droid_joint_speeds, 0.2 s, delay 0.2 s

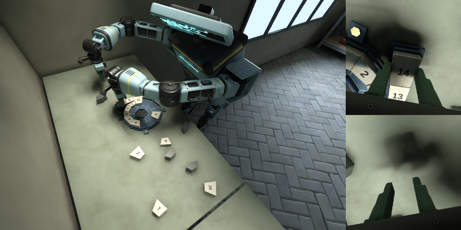R joints 122 51 -94 85 -87 89 -144, 572 -345 75, 0 0 -100, -4 -100 0, 33. L joints 117 -13 -94 52 92 -86 -118, 540 -120 38, -1 -2 -100, -4 -100 2, 40. Torso joints 393. Base. Camera 694 574 768, -39 -49 -78, -83 55 8

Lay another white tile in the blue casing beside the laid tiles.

[0.00, 0.00, 0.00, 0.00, 0.00, 0.00, 0.00, 0.70, 0.00, 0.00, 0.00, 0.00, 0.00, 0.00, 0.00, 0.50, 0.000, 0.000, 0.000, 0.00]
